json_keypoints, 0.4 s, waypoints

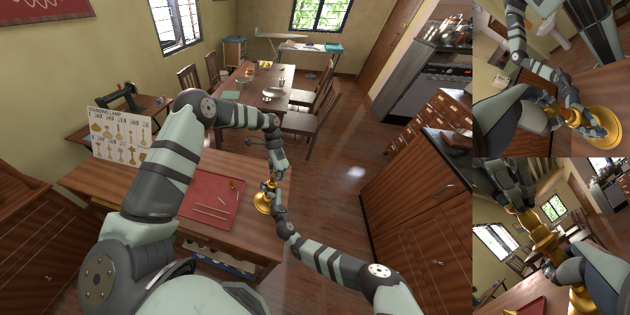R 523 161 955, 17 98 -2, 98 -17 2, 0, tips 13 40 102, 18 43 105, 4 37 103, -10 38 102. L 517 121 1058, 0 0 -100, 54 84 0, 14, tips 14 -25 104, 20 -54 105, 4 -50 104, -9 -36 47. Base. Head 33 46. Camera 125 43 1548, 58 37 -72, 54 -84 0
{"right": {"points": [502.5, 42.7, 957.2, 513.5, 162.6, 954.7, 533.2, 159.1, 955.1], "thumb": [12.5, 40.1, 101.5], "index": [17.6, 42.9, 105.3], "middle": [3.9, 36.8, 102.6], "ring": [-10.2, 38.4, 102.4]}, "left": {"points": [516.2, 121.5, 1178.2, 525.9, 135.3, 1058.2, 507.7, 106.6, 1058.2], "thumb": [13.7, -25.4, 103.7], "index": [20.4, -53.5, 105.2], "middle": [3.8, -50.5, 103.5], "ring": [-8.9, -36.1, 47.3]}, "base": [0.0, 0.0, 0.000], "head": [0.570, 0.803]}

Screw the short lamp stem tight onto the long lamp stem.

{"right": {"points": [503.5, 42.4, 957.4, 514.2, 162.3, 954.8, 533.9, 158.9, 955.3], "thumb": [15.1, 54.1, 94.2], "index": [16.4, 29.6, 99.0], "middle": [4.1, 35.1, 101.7], "ring": [-10.2, 38.3, 102.4]}, "left": {"points": [515.1, 122.0, 1178.7, 520.6, 131.0, 1058.8, 509.8, 114.1, 1058.7], "thumb": [15.1, -50.4, 93.6], "index": [17.4, -36.6, 98.2], "middle": [4.8, -40.9, 99.7], "ring": [-8.8, -35.7, 47.9]}, "base": [0.0, 0.2, 0.000]}
